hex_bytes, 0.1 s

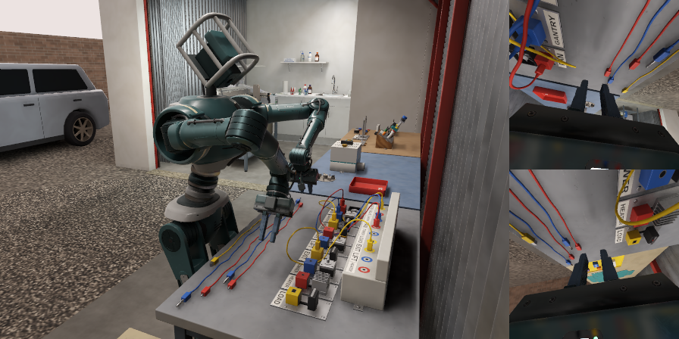R 40 487 966, -22 82 -53, 92 -1 -40, 24. L 215 494 1407, 23 81 53, -92 1 40, 24. Base. Camera 603, 0 28 96, 100 -1 0

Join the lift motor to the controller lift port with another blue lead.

8327518727FD7297FEC8A7B887B8CC802721800C8A800800800
